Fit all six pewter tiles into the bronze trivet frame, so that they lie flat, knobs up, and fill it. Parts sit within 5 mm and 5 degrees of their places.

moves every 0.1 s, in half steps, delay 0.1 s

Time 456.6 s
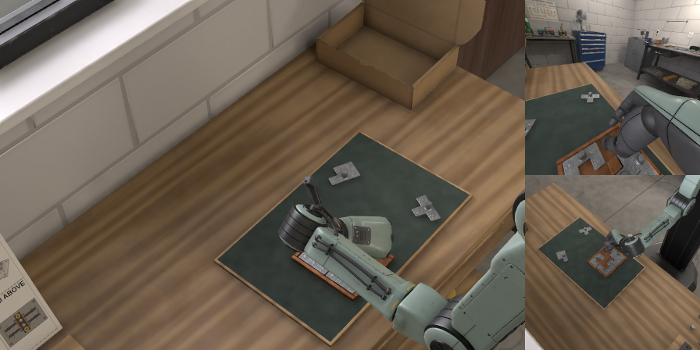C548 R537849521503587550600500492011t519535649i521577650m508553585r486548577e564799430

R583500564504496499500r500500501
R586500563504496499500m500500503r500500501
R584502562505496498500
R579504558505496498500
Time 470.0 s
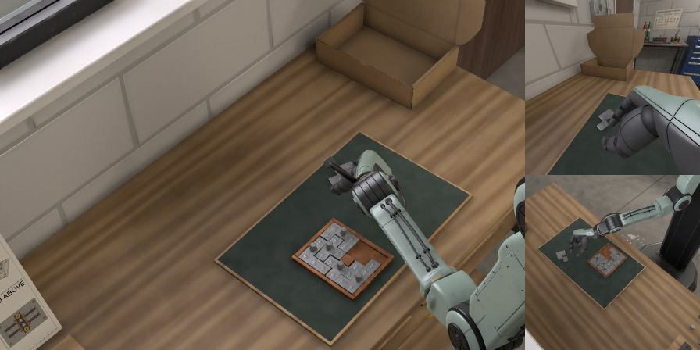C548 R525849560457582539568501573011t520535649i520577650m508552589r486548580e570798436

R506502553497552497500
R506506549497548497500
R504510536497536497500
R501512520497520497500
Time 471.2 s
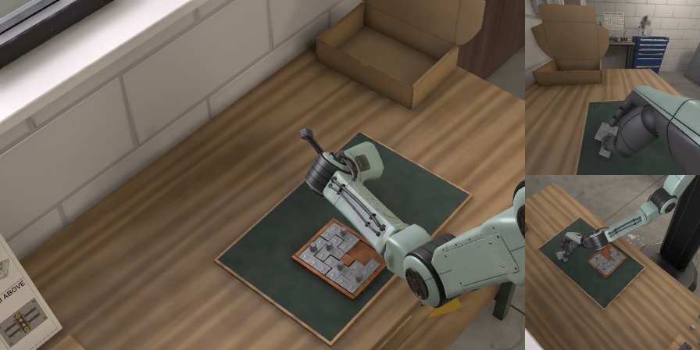C548 R528854572477583550591500542011t520535649i520577650m508552589r486548580e557789455

R500522500
R500512500
hold
hold
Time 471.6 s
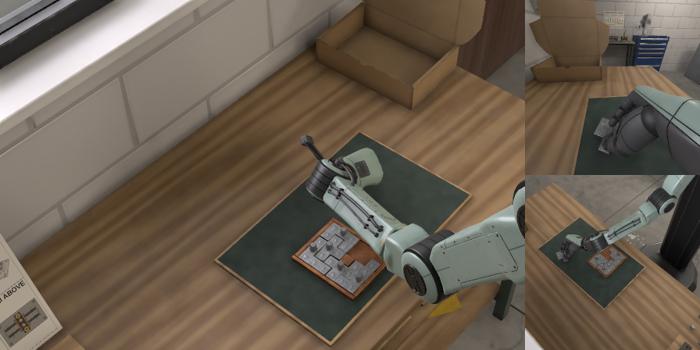C548 R528858572477583550591500542011t520535649i520577650m508552589r486548580e556788456

Rt499500500
hold
Rt498500500
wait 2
Rt499503500i501496500
Rt499505500i501495500
Ri500495500
Rt499505500i500495500
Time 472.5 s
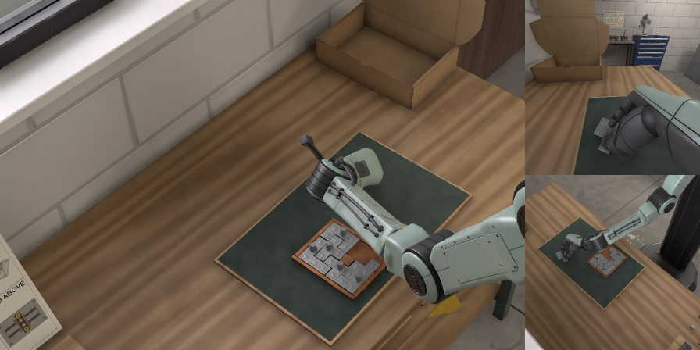C548 R528858572477583550591500542007t520537649i521574650m508552589r486548580e556788456

Rt499505500i501495500
Rt499505500i500499500
Rt499502499i501497499
Rt499507497i501491497m500500499r500500499
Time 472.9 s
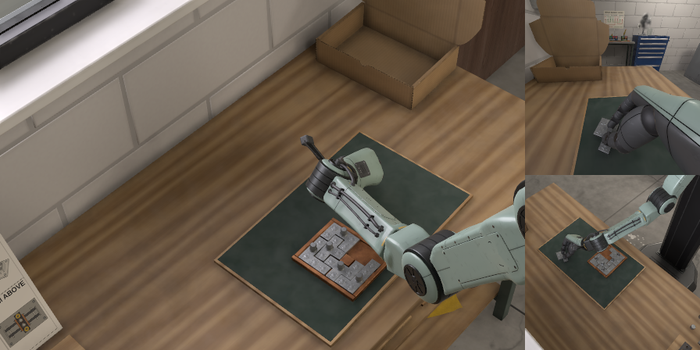C548 R528858572477583550591500542001t521541649i522571651m508552589r486548580e556788456

Rt500512496i502486496m500500496r500500496
Rt500515495i503483494
R500496500t500515495m500500496r500500496
R500486500t500513496i502487495m500500496r500500497
R501472496500494500500t500508498i501492498m500500496r500500497
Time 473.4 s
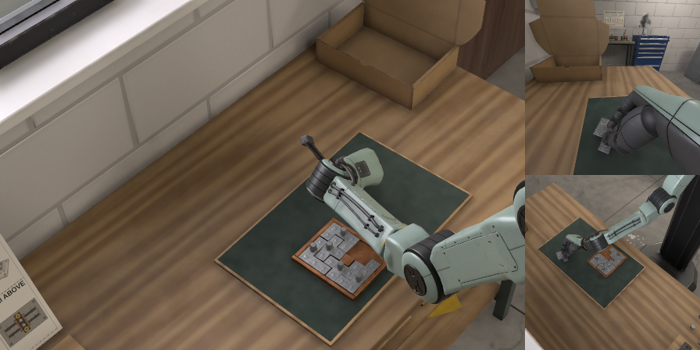C548 R528858572477583550591500542000t521542649i522569650m508552585r486548575e556789456

R503458491500486500500t501507498i501493498m500500496r500501497
R508458477500476500500i501492498m500500496r500501497
R512468466499462502500t501509498i501490497m500500496r500501497
R515484459499454502500t501511497i501488496r500501497
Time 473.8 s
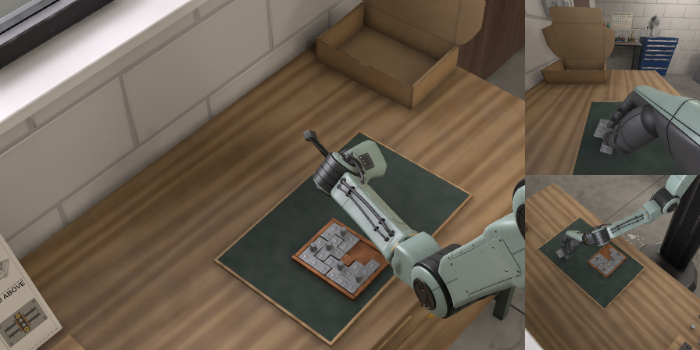C548 R528851570472584547586500551000t520542649i522570651m508553580r486549571e561793449

R513492458502452501500t502512496i502487495m500501498r500501498
R512498460502454501500t502514496i502485495m500501498r500502498
R511500464502456501500t502515495
R510498465502458501500
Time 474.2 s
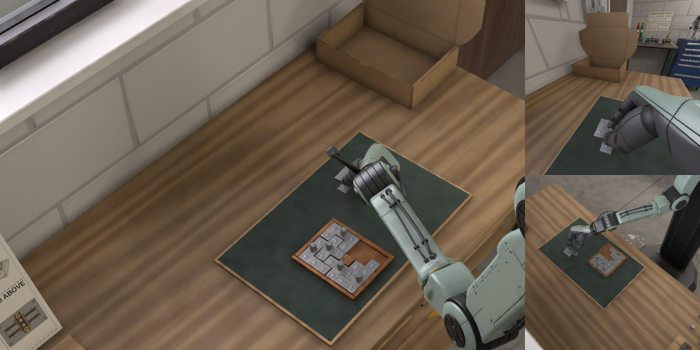C548 R531849559456584532559500581000t520542649i521570650m508554576r486551568e574800433

R510498465499460502500i503485494
R510500465499460502500i503484494
R510500467500460500500
R510500467500460500500
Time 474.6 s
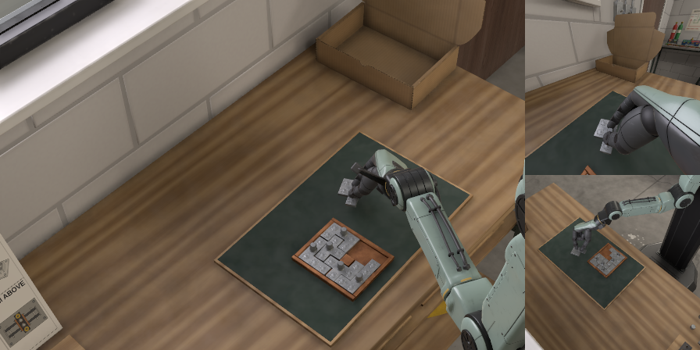C548 R532848551448584519535501594000t520542648i522570650m508554576r486552567e577801428

R508500467499458502500
R508500465499456502500
R508498460500452500500
R509500458500450500500
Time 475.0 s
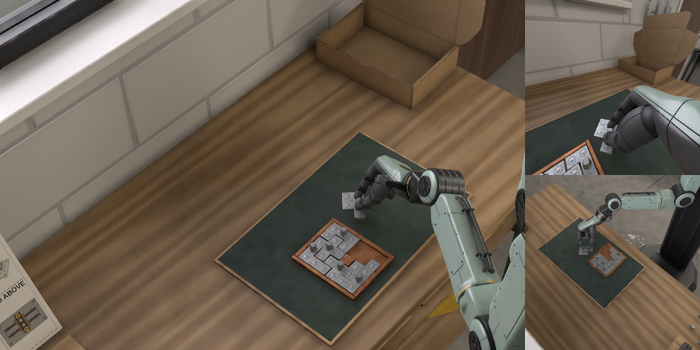C548 R534848543445583502504500600000t520542648i522570650m508554576r486552567e580801426

R509500458499446502500t503515495i502485495
R507500456497444501500
R508500454497446501500
R507500456497446501500
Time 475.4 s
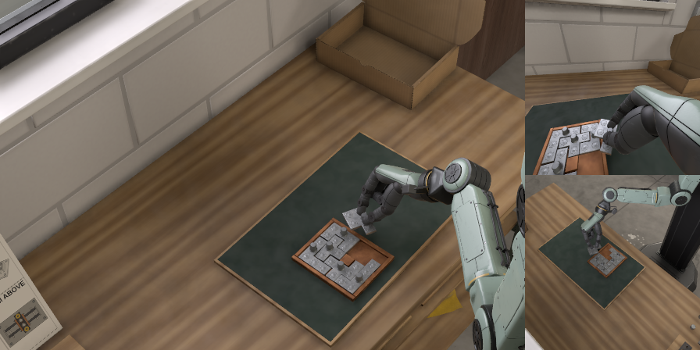C548 R536848532448583481465500594000t520543648i522570650m508554576r486552567e581800431

R505502457498448499500
R505506463498454499500
R503512473496468499500
R502514484496482499500
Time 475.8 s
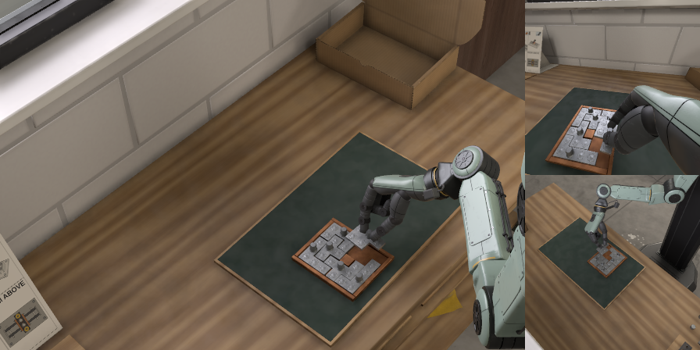C548 R538849522460583462431499572000t520543648i521570650m508554576r486552567e582798439

R501508492498492499500
hold
hold
hold
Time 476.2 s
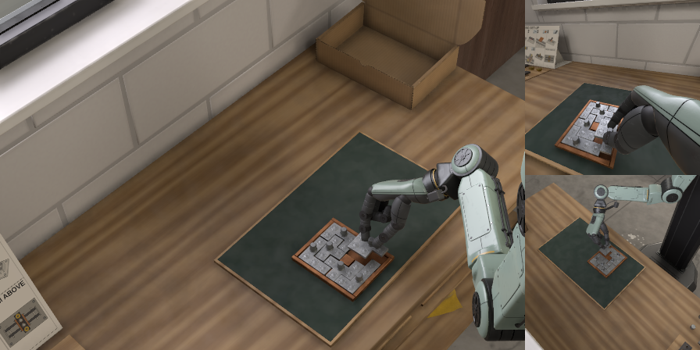C548 R538851520462583459427500568000t520543648i521570650m508554576r486552567e582798440

hold
R500512500498500506500
R503522499494502511500
R503520499
R500514500499500504500
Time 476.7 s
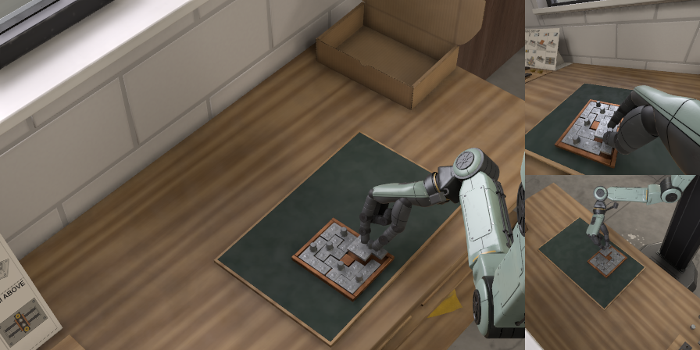C548 R538853520459581458427499569000t520543648i521570650m508554576r486552567e583798442

R500512500
R500512500
R500506500
R500502500
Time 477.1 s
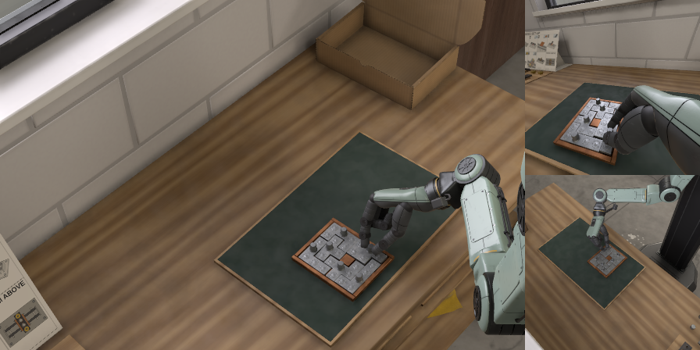C548 R538857520457580457427498569000t520543648i521570650m508554576r486552567e583797443

R502502501
R500504500501502498500
R500502500t504514495
R501500498500500500500
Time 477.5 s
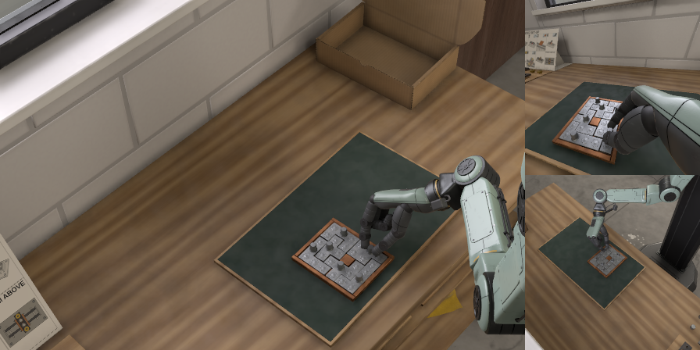C548 R538857520458580458428498569000t521543648i521570650m508554576r486552567e583797442

hold
R500500500
hold
hold
Rt501507498i501492498
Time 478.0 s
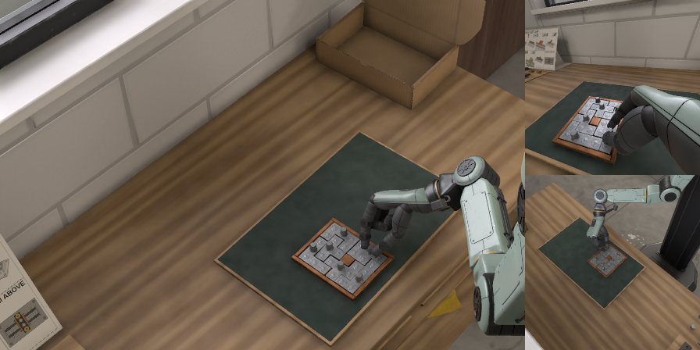C548 R538857520458580458428498569000t521542648i521570650m508554576r486552567e583797442

R500498500t500499500i500499500
Ri500501500
R500498500
R500492500t501500500i500501500
R500480500t501499500
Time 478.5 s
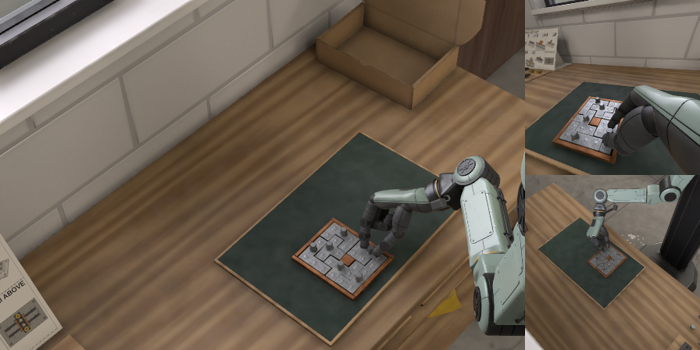C548 R538857520458580457428498569003t521540648i521571651m508554576r486552567e583797442

R504464499500502500500t500495500i499505500m500500501r500500501
R512448496500506500500t499495500i499506499m500500502r500498505
R533436491500518500500m500499508r500497508
R553432487500530500500t499499500m500499506r500497508
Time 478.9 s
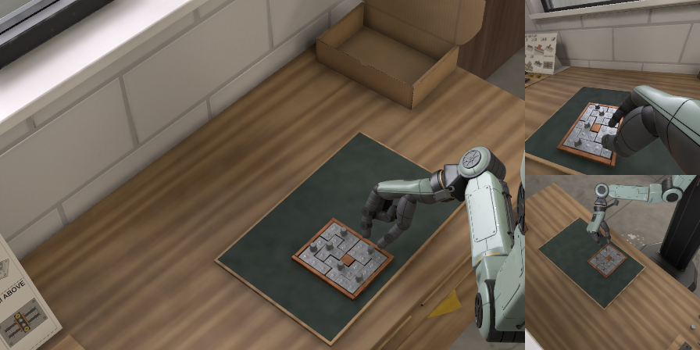C548 R540848520456580460431498572010t521536649i521576650m508553578r486550571e583798439

R566434483499536502500t499500500m500497506r500499506
R573438479497540501500m500498505r500500504
R573448479497540501500t499500500
R568458482499538502500
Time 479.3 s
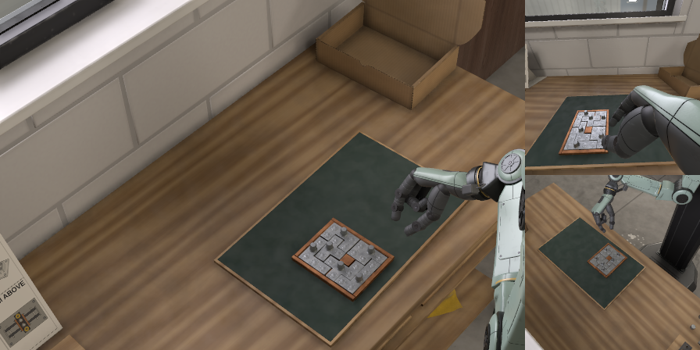C548 R555833517446580474454498589010t520535649i521578650m508550586r486548579e584801425

R553470487500530500500m500501502r500500501
R538480490498522499500
R519490494498512499500
Rm499501501
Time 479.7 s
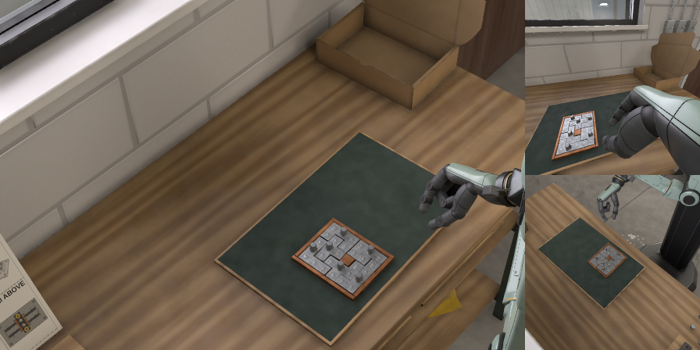C548 R565827514442580486474498597010t520535649i521578650m508551588r486549580e583802415

Rm499501501
hold
Rm500501501
hold
